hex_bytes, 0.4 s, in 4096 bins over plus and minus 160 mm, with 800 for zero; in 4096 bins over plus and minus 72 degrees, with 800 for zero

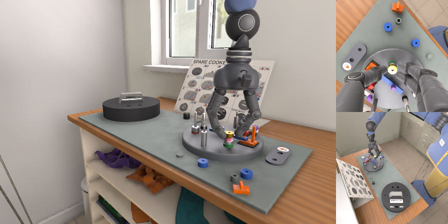R 168 200 528, -3 100 0, -100 -3 9, 23, tips 0 -24 177, 15 22 179, -15 22 178. Base. Camera 278, 0 27 96, 100 1 0

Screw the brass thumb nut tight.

7EC80B7FD7F9821352D8C800800800800800800800800800800800800
